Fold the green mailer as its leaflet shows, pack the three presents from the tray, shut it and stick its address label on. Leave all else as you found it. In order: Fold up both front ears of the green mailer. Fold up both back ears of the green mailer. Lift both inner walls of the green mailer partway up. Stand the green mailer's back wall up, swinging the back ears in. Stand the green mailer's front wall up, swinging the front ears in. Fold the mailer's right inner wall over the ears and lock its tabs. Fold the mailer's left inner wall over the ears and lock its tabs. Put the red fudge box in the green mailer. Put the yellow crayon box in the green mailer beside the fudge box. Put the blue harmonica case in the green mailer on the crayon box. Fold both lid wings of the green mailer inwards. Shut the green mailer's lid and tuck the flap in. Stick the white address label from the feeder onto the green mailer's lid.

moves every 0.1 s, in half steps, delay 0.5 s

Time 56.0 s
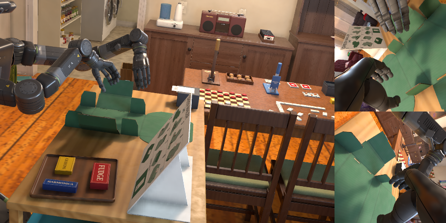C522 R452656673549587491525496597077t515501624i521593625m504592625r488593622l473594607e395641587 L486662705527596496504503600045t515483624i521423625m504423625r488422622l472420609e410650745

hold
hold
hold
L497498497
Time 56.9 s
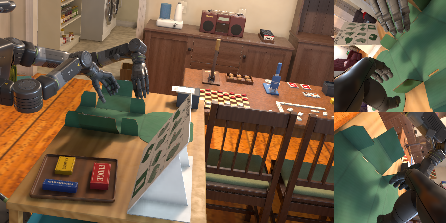C522 R453666674549587491524496597077t515501624i521593625m504592625r488593622l473594607e394639585 L486671706527596496503504600045t515483624i521423625m504423625r488422622l472420609e408654746

R497536499e499500494 L499510498t500495500i500505500m500505500r500505500l500504500
R499574498e498516490 L502524499
R500590496e497536493 L505534498t500495500i500505500m500505500r500506500l500504500
R499578498502500499500e497544497 L507534497501500497500t500495500i500505500m500505500r500506500l500504500
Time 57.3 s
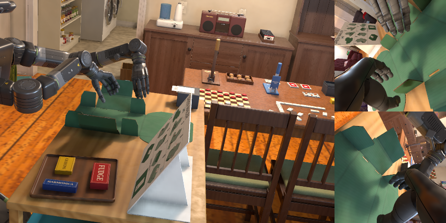C522 R453666674549587491524496597077t515501624i521593625m504592625r488593622l473594607e394639585 L486671706527596496503504600045t515483624i521423625m504423625r488422622l472420609e409654746

R497564499 L507536497t500496500i500505500m500505500r500506500l500504500
R497552499 L505536498t500496500i500505500m500505500r500506500l500504500
R497540499 L505528498t500495500i500505500m500505500r500506500l500505500
R497534497 L502520499t500495500i500505500m500505500r500506500l500505500
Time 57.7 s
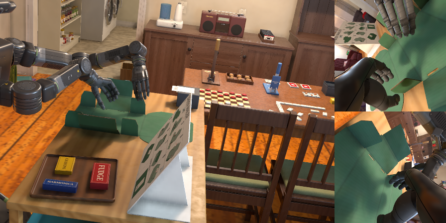C522 R453678674549587491524496597077t515501624i521593625m504592625r488593622l473594607e394643583 L487675706527596496503504600036t515479625i521428625m504428625r488427622l472424609e408656746

R497526497 L499510498t500495500i500505500m500505500r500506500l500505500
R498528496 L499504498t500495500i500505500m500505500r500506499l500506500
R502528495t503501501 Lt500495500i500505500m500505500r500506499l500506500
Rt505502501i502500500 Lt500495500i500506500m500505500r500506500l500506500
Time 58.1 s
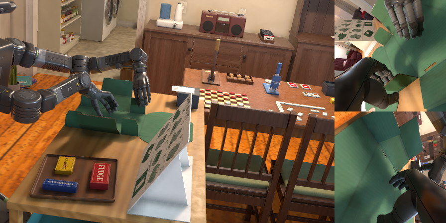C522 R453690674549587492524496597077t515501624i521593625m504592625r488593622l473594607e393650583 L489683706528596496503503600025t515474625i521434625m504434625r488435622l472429609e408659745

Rt507502501 Lt500495500i500506500m500505500l500506500
Rt508503501 Lt500495500i500506500m500505500r500505500l501506500
Rt509503502i504500501 Lt500495500i500506500m500505500l501506500
Rt510503502 Lt500494500m500505500l500505500
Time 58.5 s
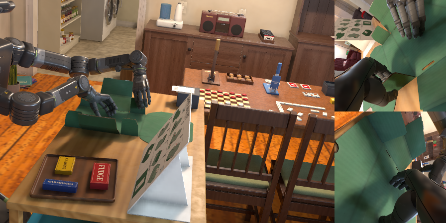C522 R452691675550586492524495597078t511500623i518592625m504592625r488593622l473594607e393651583 L488684705528596496503503600014t515468625i521440626m504439625r488441622l472436610e408660745

Rt511504501i504501501 Lt500496498m500501499r500504500l500506500
Rt511504501i505501500 Lt501490496i500505497m500501498
Rt506504501i503499500m500499500 Lt501484493i499508496m500503497
Rt504509501i502495500m500497500 Lt502483494i499509496
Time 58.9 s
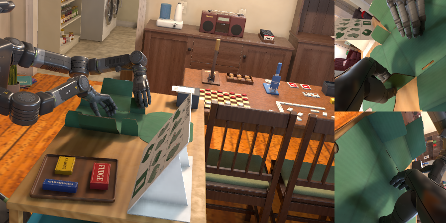C522 R452691675550586492524495597078t510500624i518592625m504592625r488593622l473594607e393651584 L489685705528596496503503600001t515463625i521447626m504446626r488448622l473444610e408660744

Rt504512501i501494501 Lt501485494m500504498r500501500
Rt504511501i502495501
Rt505509501i502496501 Li500510496
Rt505506501i502497501m500501500 L502496499
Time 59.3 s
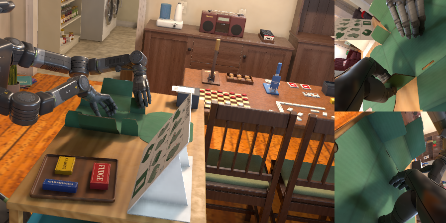C522 R452691675550586492524495597077t512500624i520592625m504592625r488593622l473594607e393651584 L489685706528596496503503600000t515461624i521448626m504446625r488451622l472450610e408660744

Rt505504501i502498500
Rt506502501
Ri503499500m500501500
Rt506501500m500501500
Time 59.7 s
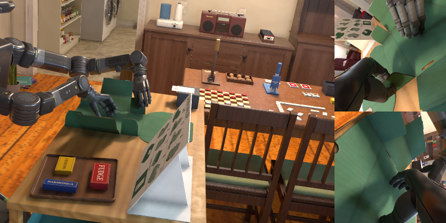C522 R452691675550586492524495597075t510501624i519592625m504590625r488593622l473594607e393651584 L489685705528596496503503600000t515460624i521447626m504446625r488452622l472450610e408660744

L495490498500500496500
Ri503500501m500501500 L482478499500500489500
L470470502499500483500
L461470502498500481500
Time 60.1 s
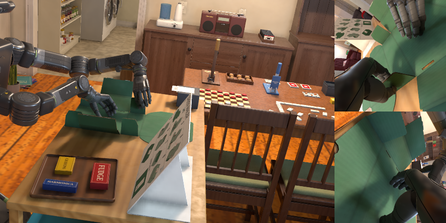C522 R452691675550586492524495597075t509501624i518591625m504591625r488593622l473594607e393651584 L489685706528596496503503600000t515460624i522447626m504446625r488452622l472450610e408660744

R503526492 L456476500500498480500
L453480499499498478500
L452488500499500474500
L448494501498500470500
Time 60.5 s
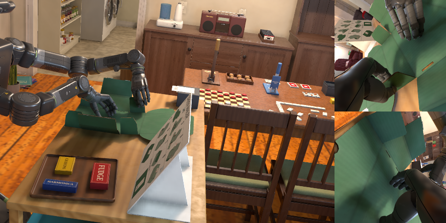C522 R452691675550586492524495597076t509501623i518591625m504592625r488593622l473594607e393651584 L487682706533594496504503600000t515460624i522447626m504446625r488453622l472450610e406661747

L447502499499500468500t503486495i498511496m501505498
L447512499499500468500e416488563
L457514497498500477500
L475512498500500491500
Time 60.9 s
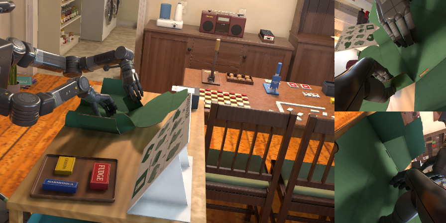C522 R452691675550586493524494597076t509501623i519591625m504592625r488593622l473594607e393651583 L479678706548588496503503600000t514460624i522447626m504446625r488453622l472450610e397664757

hold
hold
L488518499499500498500
L479526498500500491500
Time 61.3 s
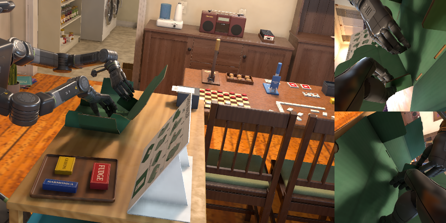C522 R452691675551586493524494597076t509501623i518592625m504592625r488593622l473594607e393651583 L470677706569572495503504600000t515461624i521448626m504446625r488453621l472450610e378663772

L473532499502500490500
L475536498501500493500
L484532498499500498500
R504522494
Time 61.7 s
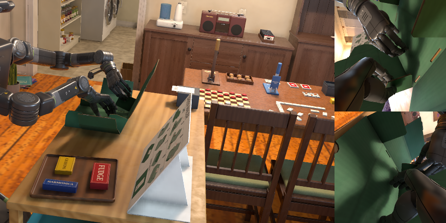C522 R452691675551586493524494597076t509501623i518592625m504592625r488593622l473594607e393651583 L469678706572570495503504600000t515461624i521448626m505446625r488453621l472450610e376663774

R504500494 Lm500503499r499497502
R503474492
R496448491497500499500i502499500
R485430487498498495500t501499500 Lt501484494i500509496m500503498r500498502
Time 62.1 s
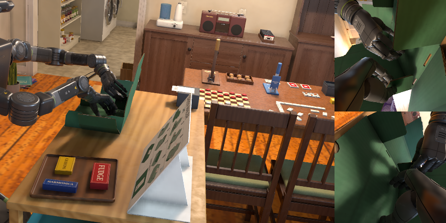C522 R452691675551586493524494597076t509501623i518592625m504592625r488593622l473594607e393651583 L464679705578562495504504600000t516461624i521448626m505447625r488454620l472450610e370660777

R471430480499496492500
R464430472500496489500e496458460
R458430468498496486500
R456434469496496486500
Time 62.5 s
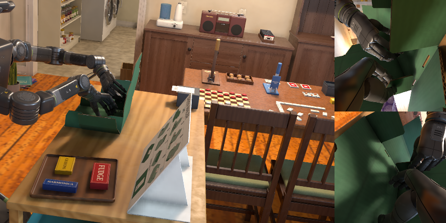C522 R452687674550586491524496597075t515502624i521592626m504592625r488593622l473594607e393648583 L464679705579562494504504600000t515461624i521448626m504447625r487454620l472450610e369659778

R470460481
R490484491499500498500
R499498498500500500500
R502500499
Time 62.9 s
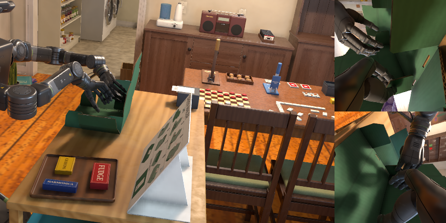C522 R445672669557582492521495598076t515501624i521592625m504592625r488593622l473594607e392640575 L464679705579561494504504600000t516461624i522448626m504447625r488454620l472450610e369659778

hold
hold
R502502499
R504504498
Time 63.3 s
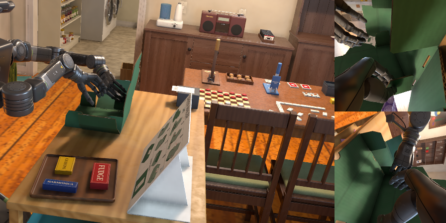C522 R441667666560579492520495598076t515501624i521592625m504592625r488593622l473594607e391638571 L464679705579561494504504600000t516461624i522448626m504447625r488454620l472450610e369659778

hold
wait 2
E506500
E526502
E554505
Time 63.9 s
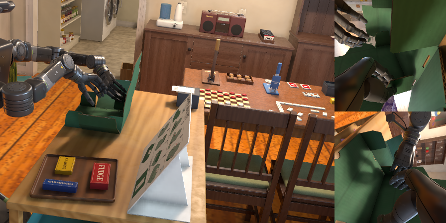C522 R442667666560579492520495598076t515501624i521592625m504592625r488593622l473594607e391638571 L464679705579561494504504600000t516461624i522448626m504447625r488454620l472450610e369659778

E575508
E575508
E552505
hold
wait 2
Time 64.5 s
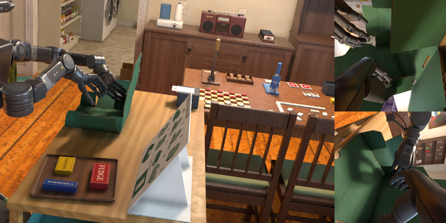C522 R442667666560579492520495598076t515501624i521592625m504592625r488593622l473594607e391638571 L464679705579561494504504600000t516461624i522448626m504447625r488454620l472450610e369659778

Lt502484494i498510496m500503499r500499501
hold
hold
L492526501503500514500
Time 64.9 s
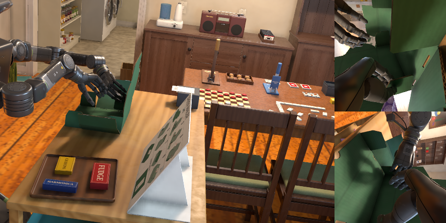C522 R442667666560579492520495598076t515501624i521592625m504592625r488593622l473594607e391638571 L464679705579561494504504600000t516461624i522448626m504447625r488454620l472450610e369659778

L486528501501500518500
L488526501501500518500
L494526502
hold
L500524502501498508500
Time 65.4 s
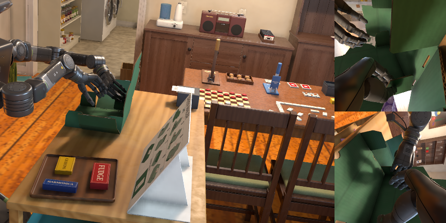C522 R442667666560579492520495598076t515501624i521592625m504592625r488593622l473594607e391638571 L464679705578562495504504600000t516461624i521448626m504447625r488454620l472450610e369658778

hold
hold
R462502475497496488500t500505500i500497500m500497500r500498500l500498501
R422506451496494476500t500507500i500495500m500495500r500495500l500496502
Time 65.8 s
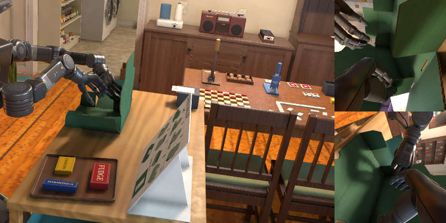C522 R442667666560579492520495598076t515501624i521592625m504592625r488593622l473594607e391638571 L462680705575565494504504600000t516461624i521448626m504447625r488455619l472450610e369658778

R401510437496492472500t500507500i500495500m500495500
R403512439494492472500t500506500i500495500m500495500r500495500l500496501
R414518446494492476500t500506500i500495500m500495500r500495500l500494501 L500524504
R429526455495494480500t500505500i500495500m500495500r500495500
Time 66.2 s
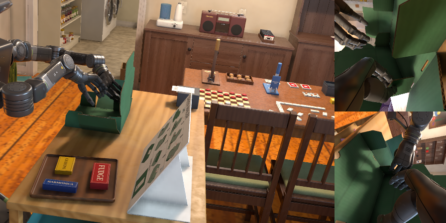C522 R442667666561579492520495598076t515501624i521592625m504592625r488593622l473594607e391638571 L462680705576565495504504600000t516461624i521448626m504447625r488455619l472450610e369658778

R458542471497496486500t500504500i500495500m500495500r500495500l500496500
R487556487t500504500i500495500m500495500r500495500l500497500
R506560496t500504500i500495500m500495500r500495500l500497500e490540495
R512552499t500504500i500495500m500495500r500495500l500497500e494528498
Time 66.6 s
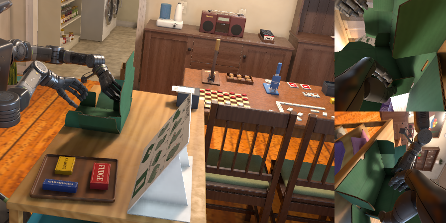C522 R421669653577564494512496599059t515511624i521585625m504585625r488586622l473587609e384643555 L462680705576565495504504600000t516461624i521448626m504448625r488455619l472450610e369658778

R510532499t500503500i500495500m500495500r500495500l500497500e496516500
Rt500503500i500495500m500495500r500495500l500497500e498508500
Rt500503500i500495500m500495500r500495500l500497500
Rt500503500i500495500m500495500r500495500l500497500
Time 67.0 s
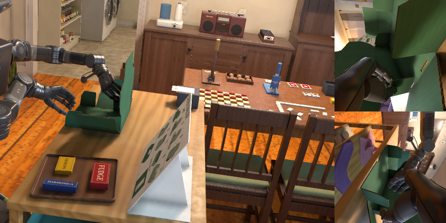C522 R416679649581558494510496599048t515516624i521578625m504578625r488580622l473582610e379652550 L462680705576565495504504600000t516461624i521448626m504448625r488455619l472450610e369658779

Rt500503500i500495500m500495500r500495500l500497500
Rt500503500i500495500m500495500r500495500l500497500
Rt500503500i500495500m500495500r500495500l500497500
Rt500503500i500495500m500495500r500495500l500497500
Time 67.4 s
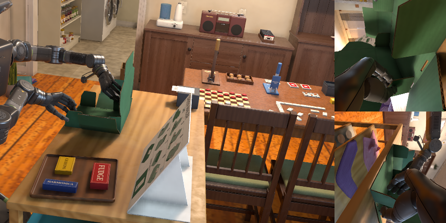C522 R417683649581559494510496599038t515519624i521572625m504572625r488574622l473578610e379655550 L462680705576565495504504600000t516461624i521448626m504448625r488455619l472450610e369658779

Rt500504500i500495500m500495500r500495500l500496500
Ri500495500m500495500r500495500l500496500
Rt500504500i500495500m500495500r500495500l500496500
Rt500504500i500495500m500495500r500495500l500495500
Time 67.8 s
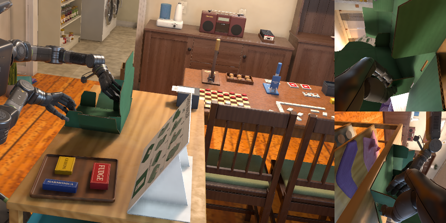C522 R417683649581559494510496599028t515523624i521566625m504566625r488568622l473575610e379655550 L462680705576565495504504600000t516461624i521448626m504448625r488455619l472450610e369658779

Rt500504500i500495500m500495500r500494500l500495500
Rt500504500i500494500m500495500r500494500l500494500
Rt500504500i500494500m500495500r500494500l500494500
Rt500504500m500495500r500495500l500494500
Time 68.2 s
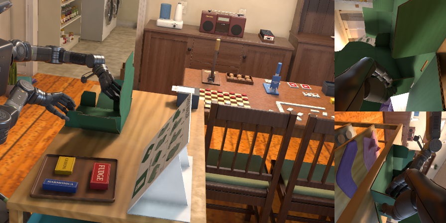C522 R417683649581559494510496599018t515527624i521560626m504560625r488561622l472570610e379655550 L462680705576565495504504600000t516461624i521448626m504448625r488455619l472450610e369658779

Rt500504500l500494500
Rt500504500l500494500
Rt500505500l500494500
Rt500504499i500496499m500499499r500496500l501492499
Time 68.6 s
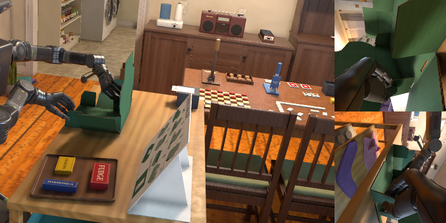C522 R417683649581559494510496599007t515531624i521553626m504553625r488554622l472563610e379655550 L462680705576565495504504600000t516461624i521448626m504448625r488455619l472450610e369658779

Rt501510496i499492497m500496498
Rt502516494i499489496m500494497
R506494498501500510500t502517493r500497498
R516486497502500524500t502518494i499489496m500495498r500497498
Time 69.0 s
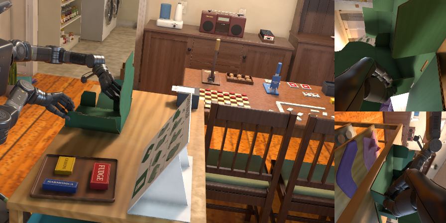C522 R417683649581559494510496599001t515535625i521551626m504551626r488551622l472555610e379655550 L462680705576565495504504600000t516461624i521448626m504448625r488455619l472450610e369658779

R524478498502500534500
R526478498505498538500 Lt500484494i499509496m500503498r500497503
R526480498505498538500t502519493
R528482498505500538500
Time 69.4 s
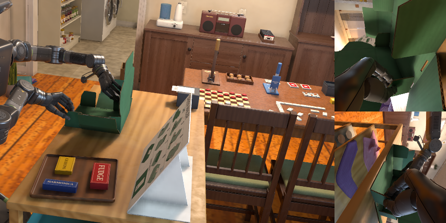C522 R417683649579560494510496599000t515536624i521549625m504549625r488548622l473549609e379654550 L462680705576565495504504600000t516461624i521448626m504448625r488455619l472450610e369658779

R530482500505500538500i500492497
R530484500505498538500
R532486500505498538500
R532488500505500538500t501521493i499495498m501497499
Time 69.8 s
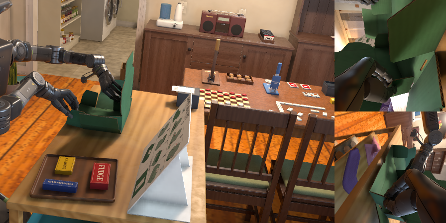C522 R421680649562579496510497599000t515535624i520548625m503548625r487548621l473549609e380643549 L462680705576565495504504600000t516461624i521448625m504448625r488455619l472450610e369658779

R534492500505500538500e516496527
R534496500505500538500e518502531
R536496499505500538500t502522492i500497498e521508537
R534500502505500540500i500497499r502495498
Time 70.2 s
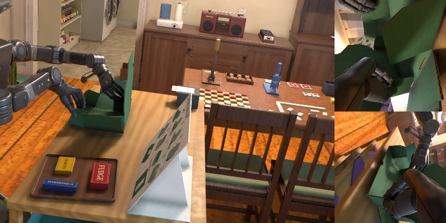C522 R425677649542591499510497599000t515533625i521546624m504548625r487549622l473549609e382638551 L462680705576565495504504600000t516461624i521448625m504448625r488456619l472450610e369658779

R534502502505500538500
R534504502505500538500
R536510499503498538500
R538514499503498538500
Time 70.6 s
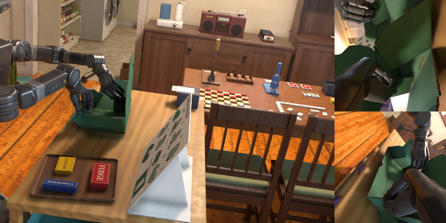C522 R431676648513599502510497599000t514533625i521545624m504548625r486550622l473549609e386637557 L462680705576565495504504600000t516461624i521448625m504448625r488455619l472450610e369658778

R540522499502500534500
R540528499502500526500r501494497
R530530500499500516500
Rr501493496
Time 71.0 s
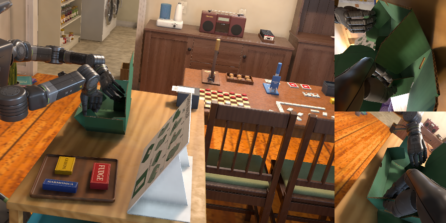C522 R436675648487599505510496599000t515533625i521546624m504548625r487551623l473549609e390640568 L462680705576565495504504600000t516461624i521448625m504448625r488455619l472450610e369658778

hold
hold
R508514495498496498500t502519494i499497499r501494497e501496508
R513514491498490494500t502517495i500499500e503490518
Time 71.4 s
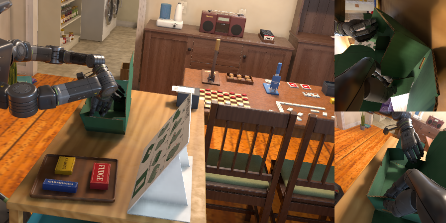C522 R442676648469595507510495599000t515534624i521546624m504549626r487551623l473549609e393641579 L462680705576565495504504600000t516461624i521448625m504447625r488455619l472450610e369658778

R517516491497490492500t502515495m500497498e503490520
R518518493499492492500t501513496e501494518
R520520495499496492500t500512496
R518520497498500494500t499511496i499497499 Lr499498502
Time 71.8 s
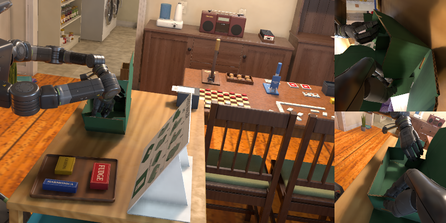C522 R444677648468594507508496600000t515535624i521547624m504549626r487551623l473549609e394641583 L462680705576565495504504600000t516461624i521448625m504447625r488455619l472450610e369658778

R512516499498500496500r501497499l499501500
Rt498510497
hold
hold
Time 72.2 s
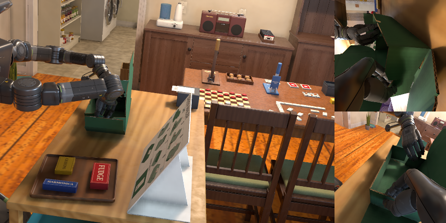C522 R447679647472596505502496600000t517535624i522549625m504549625r487549622l473549609e395639587 L462680705576565495504504600000t516461624i521448625m504447625r488455619l472450610e369658778

L500524500502494500500t501487495i500508497r500498502
Ri500498499 L502526500501490492500t501488496m500502499
L502526500501490488500t501489496i500507497
Rt498510497 L502526500501490488500t501490497i499506498
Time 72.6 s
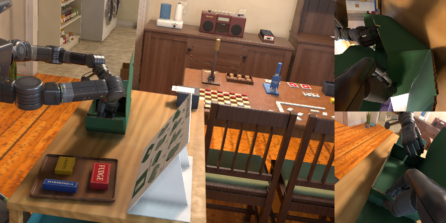C522 R449680647474596504502496600000t516535624i521549625m504549625r488549622l472550609e395639589 L462680705576565495504504600000t516461624i520448625m504447625r488455619l472450610e369658778

L502526500501492486500t501491497
L504526500501494484500r500499501
L504526502501496484500r500500501
L504526504501496484500t501492498
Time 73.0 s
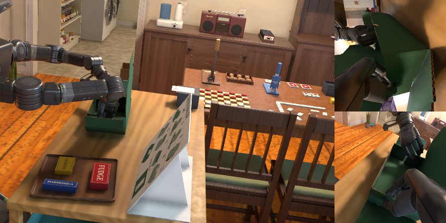C522 R449680647474596504502496600000t516535624i521548625m504549625r488549622l472550609e395639589 L462680705581559499499503600000t516461624i521448625m504447625r488455620l472450610e367656780

Lt501493498
L504522504502498500500
Lr501501499
L504520504
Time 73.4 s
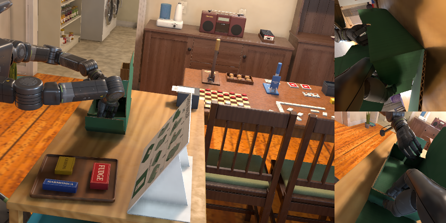C522 R449680647474596504502496600000t516535624i521548625m504549625r488549622l472550609e395639589 L463681705588548502496504600000t516460624i520447626m504447625r488454620l472450610e365658780

L504520504500498504500t502491497i500508497r501502499
L502520502502498498500t503483493i500512495m501505497
L498520500501498490500t503477490i499515494m501507497
hold
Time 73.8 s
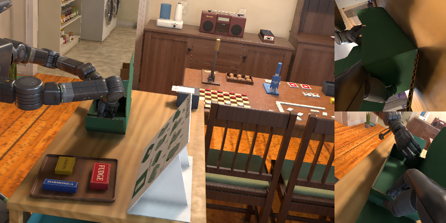C522 R449680647474596504502496600000t516535624i521548625m504549625r488549622l472550609e395639589 L463681705591541502496504600000t515460624i520447626m504446625r487454621l472450610e362663779

Lr499498501
Lt503476490
L500518502502500498500t503477489
hold
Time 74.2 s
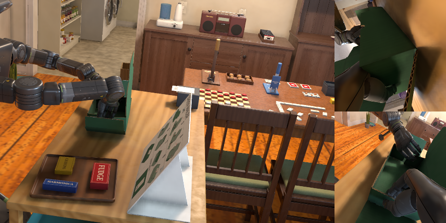C522 R449680647474596504502496600000t516535624i521548625m504549625r488549622l472550609e395639589 L463681704593536503496504600000t516460624i521447626m504447625r488455621l472450610e361667778

Li500516493r500499500
Rt498508498i500499500m500498499r500498499
Rt499503499i500499500m500499500r500499500
R500502498t500499500i500501500m500501500r500501500l500501500
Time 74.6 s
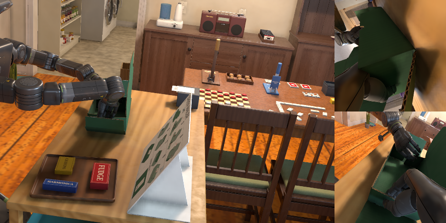C522 R449680647474596504502496600000t516535624i521548625m504549625r488549622l472550609e395639589 L463681704593537503495504600000t515459624i520447626m504446625r488455621l472450610e361667778

Rt500499500i500501500m500501500r500502500l500502500
R500500498500500500500t500498500i500502501m500502500r500502500l500503500
R500498498t500498500i500502501m500503500r500503500l500503500
R500490500t500495500i500506501m500508500r500507500l500506500 Lt504476490i493515493r500499501
